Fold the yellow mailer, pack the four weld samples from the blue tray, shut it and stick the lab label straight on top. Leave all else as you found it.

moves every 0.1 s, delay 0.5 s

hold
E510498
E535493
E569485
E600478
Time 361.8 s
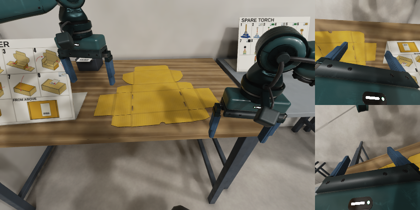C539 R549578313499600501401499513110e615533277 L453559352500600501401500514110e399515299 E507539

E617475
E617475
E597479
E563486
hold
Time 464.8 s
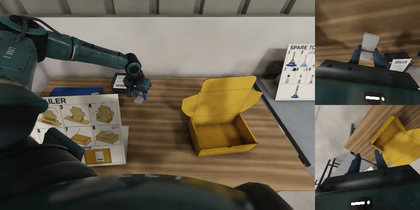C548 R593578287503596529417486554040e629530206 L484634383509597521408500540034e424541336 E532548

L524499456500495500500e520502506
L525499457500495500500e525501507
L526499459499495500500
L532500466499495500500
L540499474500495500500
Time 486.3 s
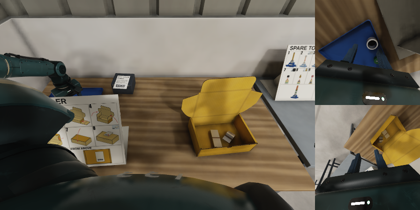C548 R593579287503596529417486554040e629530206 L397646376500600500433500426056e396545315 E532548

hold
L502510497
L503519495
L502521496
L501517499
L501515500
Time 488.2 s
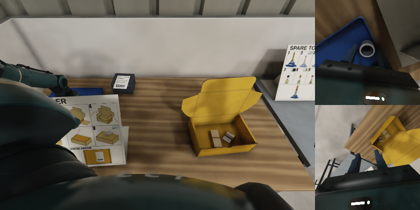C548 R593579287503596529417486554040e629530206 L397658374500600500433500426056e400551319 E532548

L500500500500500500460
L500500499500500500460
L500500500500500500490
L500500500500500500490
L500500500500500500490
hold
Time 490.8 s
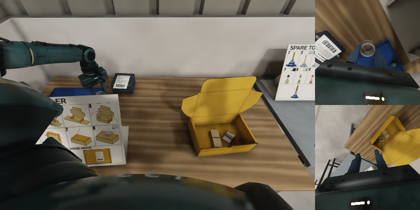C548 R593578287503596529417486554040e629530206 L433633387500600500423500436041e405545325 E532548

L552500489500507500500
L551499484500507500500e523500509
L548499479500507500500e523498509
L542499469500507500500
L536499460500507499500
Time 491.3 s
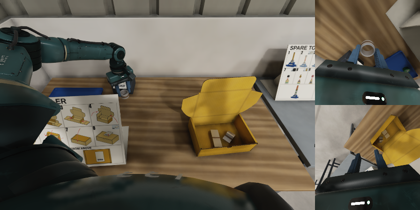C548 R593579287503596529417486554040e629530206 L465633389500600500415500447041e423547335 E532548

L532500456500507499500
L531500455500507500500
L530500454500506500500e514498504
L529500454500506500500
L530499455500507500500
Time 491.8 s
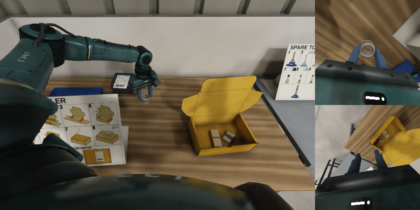C548 R593578287503596529417486554040e628530206 L488632379500600500410500457041e432546339 E532548

L532500457499507500500
L539500466499507500500
L546500477500507500500e545502504
L552499487500507500500
L553499494500507500500
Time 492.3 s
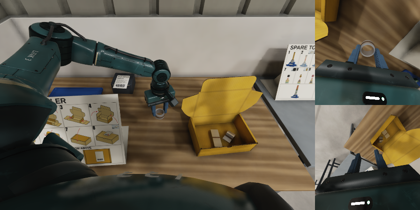C548 R593578287503596529417486554040e629530206 L505632355500600501405500468041e437546340 E532548

L553500502500507500500
L552502510500506499500
L547510516500504499500
L538520518
L523534514e531521483
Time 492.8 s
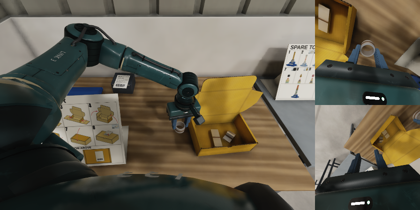C548 R593578287503596529417486554040e628530206 L530632338500600500402500482041e462548341 E532548

L510542510
L501540506
L499531503
L499523502
L499517501
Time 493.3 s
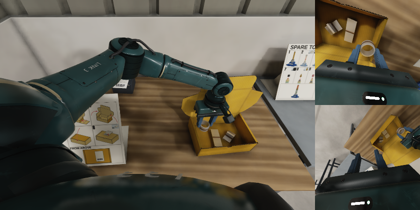C548 R593578287503596529417486554040e628529206 L554638344500600499401500489040e485557334 E532548

L499509500
L500503501
hold
L500500500
hold
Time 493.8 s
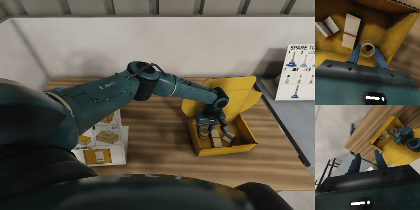C548 R593578287503596529417486554040e629530206 L555655346500600500401500489040e489567328 E532548

hold
hold
L500500500
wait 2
L500501499500501500510
L500498499
L499478499
L498457498e486471518
L490450491e478466522
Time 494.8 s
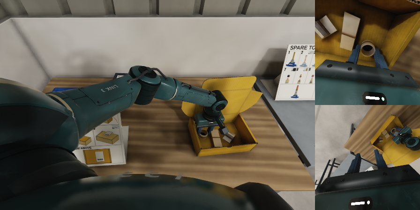C548 R593578287503596529417486554040e629530206 L555657346500600500401500489040e490567328 E532548

L479457483e471469521
L465473482501496501500
L454488485501491501500
L447497490501488501500
L445499496502487501500
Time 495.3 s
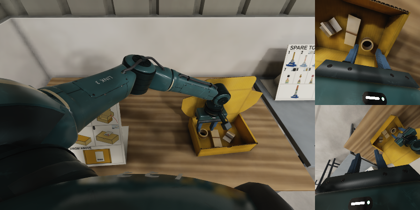C548 R593578287503596529417486554040e629530206 L554646345501600500400501490050e487562332 E532548

L444500505502486501500e451490505
L447501514502486501500
L452501525502486502500
L458501533502487502500
L465500541501487501500
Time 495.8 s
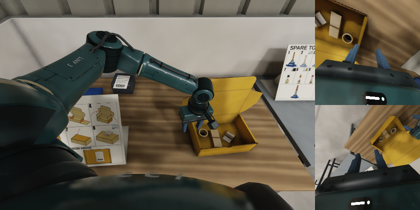C548 R593578287503596529417486554040e629530206 L533636338500600503403500478050e466551341 E532548

L470500546502487501500e482496497
L470500548502486502500e489497498
L469500547502486502500e490498498
L468501546502487502500e492500498
L467500545502487502500e493501498
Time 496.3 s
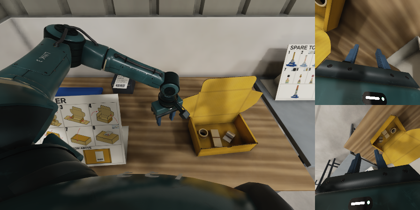C548 R593578287503596529417486554040e629530206 L507635350497600507411500454050e443547341 E532548

L462500539502486502500e492500498
L457501532502487502500
L452500524502487502500
L447500518502486502500
L446500513502486502500
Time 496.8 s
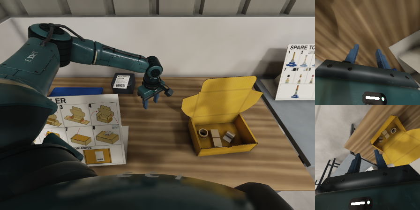C548 R593578287503596529417486554040e629530206 L489635378492599508427500432050e435546340 E532548

L446500510502487502500
L445500504501487503500e476496489
L444500498501487503500e474495487
L444500495501486502500e474496486
L444500495501486502500e476496485
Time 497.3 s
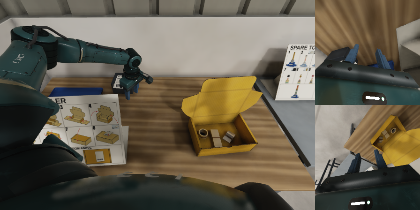C548 R593578287503596529417486554040e629530206 L466636389487599509444500417050e427547337 E532548

L444500494501487502500
L444500493501487502500
L444500491500487502500
L445501490500487502500
L445502489500488501500
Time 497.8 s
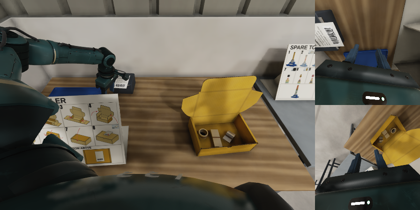C548 R593578287503596529417486554040e629530206 L433635390480598506469500405050e411545329 E532548

L446504489500490501500
L447508489500494500500
L448514488
L453523488
L461529489
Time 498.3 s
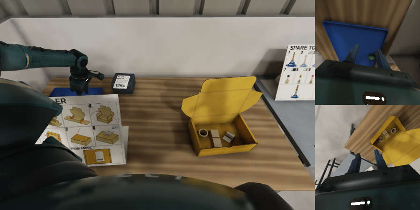C548 R593578287503596529417486554040e629530206 L403636385476597502492500400050e401544321 E532548

L477520494
L492507498
hold
hold
L500500500
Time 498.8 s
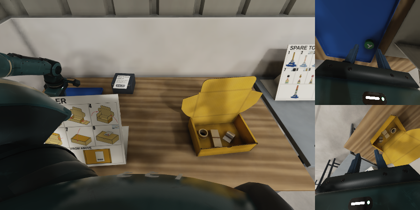C548 R593578287503596529417486554040e629530206 L378645379476597500497500400050e399547318 E532548

hold
hold
L498510500
L496520499
L496522499
L496517500
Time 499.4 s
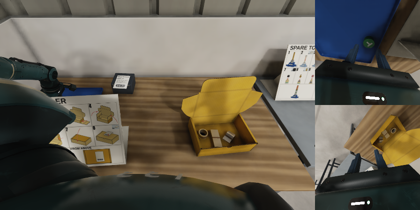C548 R593578287503596529417486554040e629530206 L375647378476597501497500400050e399548319 E532548

L497514500
L498513500
L499508500
hold
hold
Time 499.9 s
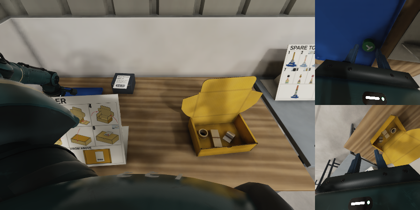C548 R593578287503596529417486554040e629530206 L374654378476597501497500400050e402553321 E532548

hold
L500500500500499500460
L500500500500499500460
L500500500500500500460
L500500500500500500460
hold
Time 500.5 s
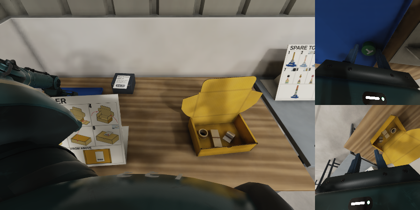C548 R593578287503596529417486554040e629530206 L373659378476597501496500400050e406558322 E532548

hold
hold
hold
L500488500
L502475500
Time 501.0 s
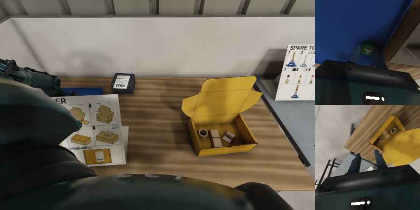C548 R593578287503596529417486554040e629530206 L373659378476597501497500400038e406558322 E532548

L508466503e484471492
L517464507500501500500e487474493
L527467510500503500500
L535472510500505500500
L543479510500508500500
L549484511500510500500
L553489511500511500500
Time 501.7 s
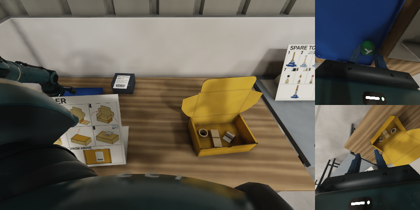C548 R593578287503596529417486554040e629530206 L376648379476597501497500400038e400547319 E532548

L554492510499512500500
L554496510500512500500
L554499509500512500500
L555500508500512500500
L555500508500511500500e523499518
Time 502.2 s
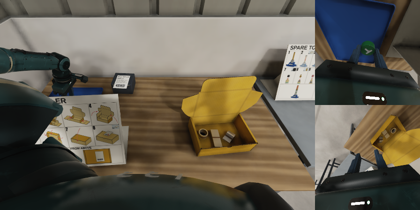C548 R593578287503596529417486554040e629530206 L394636384476597504486500401038e398543318 E532548

L554500506500511500500
L555499505500512500500
L555500504500512500500
L555500503500512499500
L555500498500512499500e529500515
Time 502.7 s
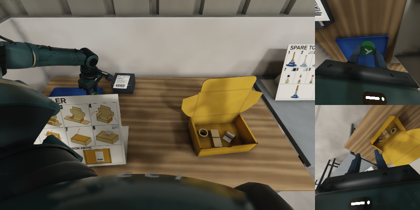C548 R593578287503596529417486554040e629530206 L426634389477597509463500407038e408544327 E532548

L554500492500512500500
L554499488500512500500
L552500485500511500500
L549500480500511500500
L544500474500512500500e520499506
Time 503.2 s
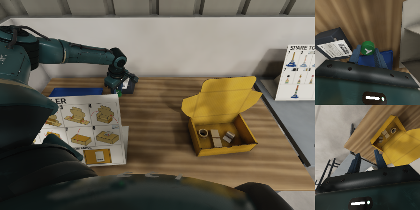C548 R593578287503596529417486554040e629530206 L455634391480597514444500417038e422545335 E532548

L539499465500512500500e514497504
L534499459500511499500e511498503
L531500456500511499500e510499502
L530500455500512500500e515500503
L529500454499512500500e517502503
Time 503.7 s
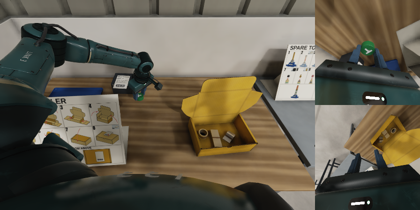C548 R593578287503596529417486554040e629530206 L483634383483597518428500431038e435546340 E532548

L528500453499512500500e521502503
L530499455500511500500
L532500458500511500500
L539500465500512500500
L546500472500512500500
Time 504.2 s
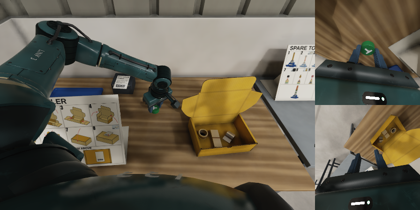C548 R593578287503596529417486554040e629530206 L501634360488597521414500448038e442545341 E532548

L551500480500512500500e548503496
L553500486500512500500
L554500493500512500500
L554502497499511500500
L550511500499507499500
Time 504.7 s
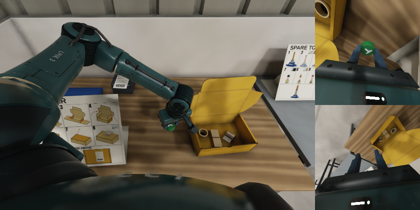C548 R593578287503596529417486554040e629530206 L519634339492597523405500468038e460548342 E532548

L541522502500504499500
L524535502e526521483
L508543501e515523486
L500539501
L498530501
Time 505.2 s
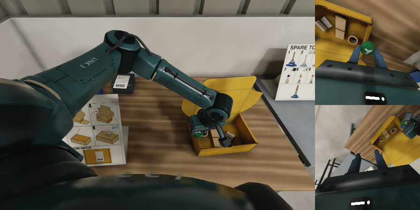C548 R593578287503596529417486554040e629530206 L545634333496597524401499486038e480550337 E532548

L499522500
L499517500
L499509500
hold
L500500500
